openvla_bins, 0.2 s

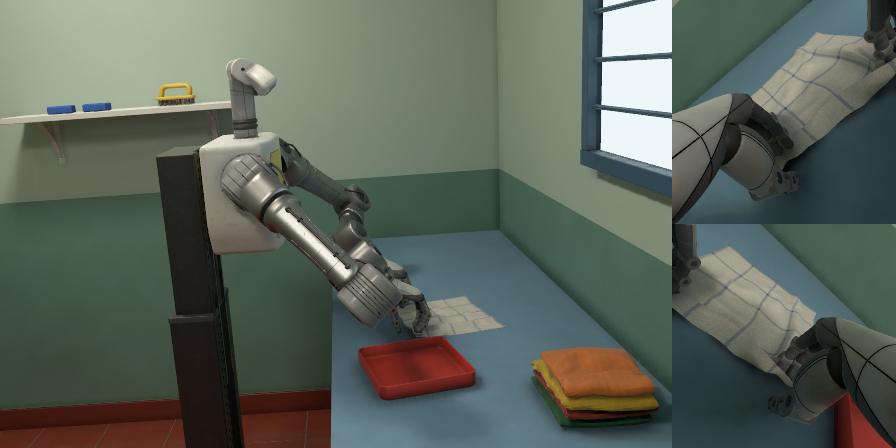R 189 270 1735, 7 97 22, 98 -11 16, 30, tips 15 28 134, 25 73 136, 7 74 135, -11 74 131. L 169 231 1923, 7 97 22, -100 7 1, 30, tips 15 -27 134, 25 -73 136, 6 -73 135, -11 -74 131. Base. Camera 1482, -7 -97 -22

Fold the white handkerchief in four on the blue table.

125 128 128 128 128 128 73 128 128 128 128 128 128 128 128 128 128 128 128 124 127 127 128 128 128 75 128 128 128 128 128 128 128 128 128 128 128 128 128 128 128
